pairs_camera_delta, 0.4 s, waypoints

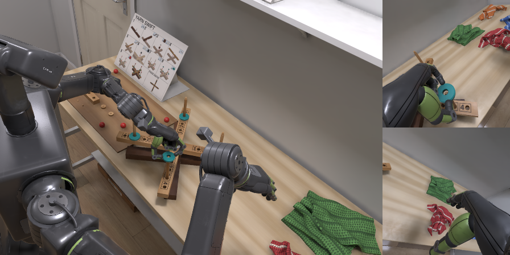R 127 169 808, -9 73 67, 89 -24 39, 96, tips 15 -12 123, 21 106 124, 4 106 125, -13 107 122, -28 104 102. L -76 104 1108, 4 92 39, -95 15 -26, 22, tips 17 -21 106, 17 -72 107, 6 -45 63, -10 -42 56, -22 -42 51. Base. Camera 1023, 9 -73 -67

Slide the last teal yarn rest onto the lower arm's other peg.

R: position x=+0 y=+0 z=+0 rotation rx=-0.1 ry=+0.0 rz=+0.0 | L: position x=-1 y=+8 z=+7 grip=-15 thumb thumb_x=+0 thumb_y=-4 thumb_z=-1 index index_x=+0 index_y=+4 index_z=-1 middle middle_x=+0 middle_y=+0 middle_z=+0 ring ring_x=+0 ring_y=+0 ring_z=+0 little little_x=+1 little_y=+0 little_z=+0 | base forward=+0 left=+0 turn_left=+0.0
